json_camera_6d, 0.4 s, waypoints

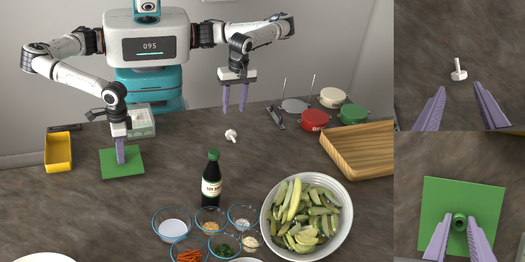R -261 89 1474, -4 79 61, -25 -60 76, 27. L 132 -81 1550, -4 79 61, -97 13 -22, 50. Base. Camera 1022, 3 -79 -61
{"right": {"position": [-0.261, 0.089, 1.474], "rotation": [-0.967, 0.127, -0.221, -0.253, -0.598, 0.760], "gripper": 0.027}, "left": {"position": [0.132, -0.081, 1.550], "rotation": [0.247, 0.603, -0.758, -0.968, 0.125, -0.216], "gripper": 0.050}, "base": [0.000, 0.000, 0.000]}

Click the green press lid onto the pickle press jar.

{"right": {"position": [-0.248, 0.001, 1.478], "rotation": [-0.965, 0.129, -0.228, -0.259, -0.598, 0.759], "gripper": 0.000}, "left": {"position": [0.132, -0.081, 1.550], "rotation": [0.247, 0.603, -0.759, -0.968, 0.125, -0.217], "gripper": 0.050}, "base": [0.000, 0.000, 0.000]}
